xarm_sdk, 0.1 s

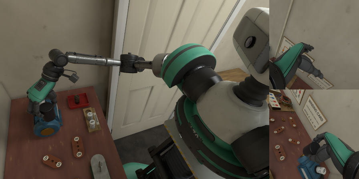R 518 -337 1121, 0 0 -100, 83 56 0, 44, tips 15 18 124, 24 76 125, 6 77 125, -10 43 56, -22 42 51. L 504 163 1429, 70 -65 -30, -69 -71 -8, 96, tips 15 12 123, 21 -106 124, 4 -106 125, -13 -107 122, -28 -104 102. Base. Camera 419 119 1671, -39 -61 -69, -91 38 18
right.set_servo_cartesian([517.9, -336.7, 1121.1, -179.9, -0.2, 123.7])
right.set_gripper_position(386)
right.move_thumb(15.1, 18.0, 124.1)
right.move_index(23.8, 76.0, 125.3)
right.move_middle(6.2, 77.2, 124.9)
right.move_ring(-10.0, 42.7, 56.0)
right.move_little(-21.9, 41.8, 50.9)
left.set_servo_cartesian([504.3, 163.4, 1429.4, -165.5, -72.0, -58.0])
left.set_gripper_position(850)
left.move_thumb(15.0, 12.0, 123.1)
left.move_index(21.1, -105.6, 124.2)
left.move_middle(4.0, -106.2, 125.3)
left.move_ring(-12.6, -106.9, 121.5)
left.move_little(-28.1, -104.4, 102.2)
base.move(0.0, 0.0, 0.0)

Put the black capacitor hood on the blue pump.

right.set_servo_cartesian([533.1, -387.5, 1125.8, -179.9, -0.2, 130.7])
right.set_gripper_position(257)
right.move_thumb(16.6, 39.0, 119.6)
right.move_index(22.8, 64.5, 123.3)
right.move_middle(6.1, 66.2, 122.0)
right.move_ring(-10.1, 42.9, 55.9)
right.move_little(-21.2, 41.0, 51.5)
left.set_servo_cartesian([504.4, 163.1, 1429.4, -165.5, -72.0, -58.0])
base.move(0.1, -0.1, 0.0)
